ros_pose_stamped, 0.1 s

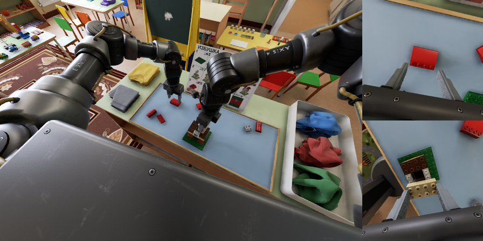R 412 5 167, 0 0 -100, 95 -32 0, 57. L 584 226 72, -1 0 -100, -18 -98 0, 63. Base. Camera 128 22 666, 47 16 -87, 33 -95 0
right_pose: {position: {x: 0.4116, y: 0.0047, z: 0.1667}, orientation: {x: 0.811, y: 0.585, z: -0.002, w: 0.002}}
right_gripper: {position: 0.0566}
left_pose: {position: {x: 0.5839, y: 0.2259, z: 0.0723}, orientation: {x: -0.996, y: 0.092, z: 0.003, w: 0.001}}
left_gripper: {position: 0.0626}
base: {forward: 0.0000, left: 0.0000, turn_left: 0.000}

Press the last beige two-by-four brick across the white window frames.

right_pose: {position: {x: 0.4105, y: 0.0218, z: 0.1562}, orientation: {x: 0.787, y: 0.617, z: -0.002, w: 0.001}}
right_gripper: {position: 0.0176}
left_pose: {position: {x: 0.5840, y: 0.2257, z: 0.0723}, orientation: {x: -0.996, y: 0.092, z: 0.003, w: 0.001}}
